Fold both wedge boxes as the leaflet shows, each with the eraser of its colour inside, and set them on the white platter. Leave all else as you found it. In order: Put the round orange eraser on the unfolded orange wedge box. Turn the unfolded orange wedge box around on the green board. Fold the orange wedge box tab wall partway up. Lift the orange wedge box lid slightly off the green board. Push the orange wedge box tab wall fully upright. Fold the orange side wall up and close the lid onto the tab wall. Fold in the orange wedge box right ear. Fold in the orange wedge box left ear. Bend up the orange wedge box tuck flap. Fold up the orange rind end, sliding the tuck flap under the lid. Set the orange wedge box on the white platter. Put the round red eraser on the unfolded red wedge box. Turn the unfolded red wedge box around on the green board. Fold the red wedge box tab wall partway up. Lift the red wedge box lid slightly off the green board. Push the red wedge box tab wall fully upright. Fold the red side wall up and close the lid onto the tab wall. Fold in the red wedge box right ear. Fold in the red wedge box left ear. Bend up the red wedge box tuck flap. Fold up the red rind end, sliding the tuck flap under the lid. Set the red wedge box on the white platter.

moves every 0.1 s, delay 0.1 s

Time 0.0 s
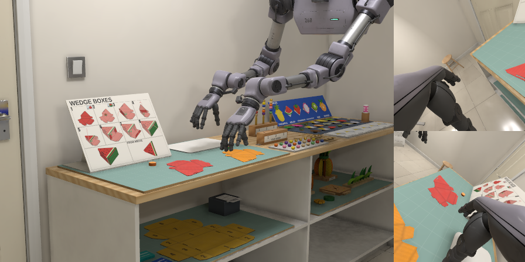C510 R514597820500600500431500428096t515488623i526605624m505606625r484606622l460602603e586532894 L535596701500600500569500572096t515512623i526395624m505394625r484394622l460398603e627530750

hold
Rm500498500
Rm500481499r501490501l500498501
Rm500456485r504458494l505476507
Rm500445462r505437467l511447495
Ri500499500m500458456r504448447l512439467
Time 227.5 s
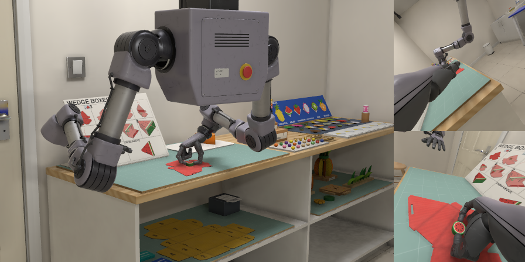C510 R494628758499596472401495486015t516526608i523566609m505545563r488543555l472540551e558589709 L427612674527594521426534442029t556396574i530357597m505347602r480355598l456378585e436592586

Rt500499500i500501500
Rt500499500i500501500
Rt500496501i500503500
Rt500493500i501507500m500499503r500499503l500499502
Rm500499507r500498506l501498505
Rt500496500m500498507r500497507l501498507
Rt500499500i500501500m500500506r500498506
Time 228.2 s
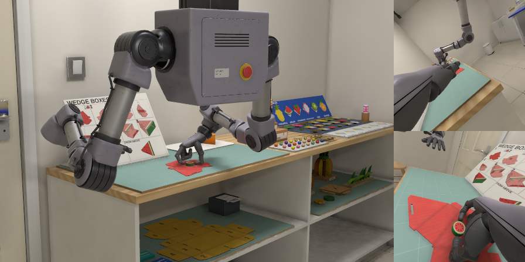C510 R494628758499596472401495486025t516519608i523574610m505544566r488542558l473539553e558589709 L427612674527594521426534442029t556396574i530357597m505347602r480355598l456378585e435592586

Rm500500505r500499505l500500504
Rr500500503
hold
hold
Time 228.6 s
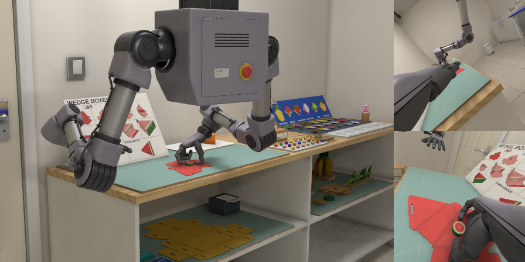C510 R494628758499596472401495486026t516518608i523575610m505543574r489540565l473538559e558589709 L427612674527594521426534442029t556396574i530357597m505347602r480355598l456378585e435592586

R500492500r500500501
R500484500
R500478501
R500478501500501500500
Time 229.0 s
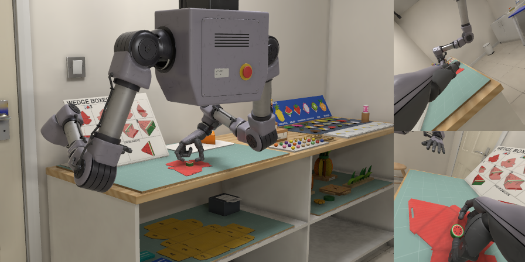C510 R494624758499596472401495486026t516518608i523575610m505543574r489540566l473538559e559589710 L427612674527594521426534442029t556396574i530357597m505347602r480355598l456378585e435592586

R501482502501505499500
R503489502503509497500
R504495502505513496500
R504498503506515496500
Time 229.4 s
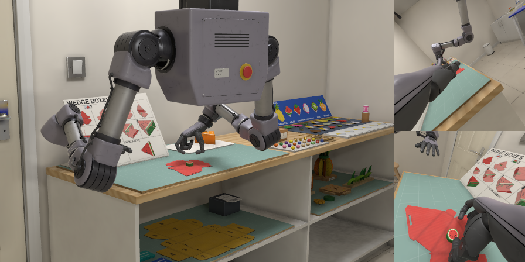C510 R494617759499597475400498495026t516518608i523575610m505543574r489540566l473538559e562588710 L427612674527594521426534442029t556396574i530357597m505347602r480355598l456378585e435592586

R504498504507516496500
R504498504507516496500
R504499503506517496500
R504499503506517495500
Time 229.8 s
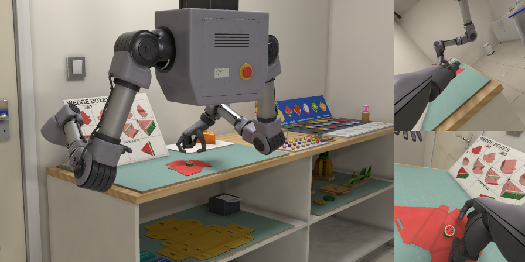C510 R496617761500599485402503519026t516518608i523575610m505543574r489540566l473538559e564591704 L427612674527594521426534442029t556396574i530357597m505347602r480355598l456378585e435592586

R504498504507516495500
R504498504507516495500
R504498504507517496500
R504498504507517495500
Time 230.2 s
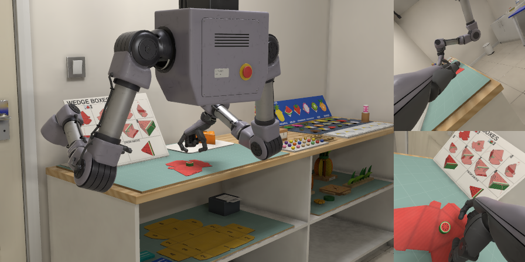C510 R498616763504600494409506542026t516518608i523575610m505543574r489540566l473538559e562594696 L427612674527594521426534442029t556396574i530357597m505347602r480355598l456378585e435592586

R504499503507517495500
R503498503507516495500
R503498503507516495500
R503498504506516495500
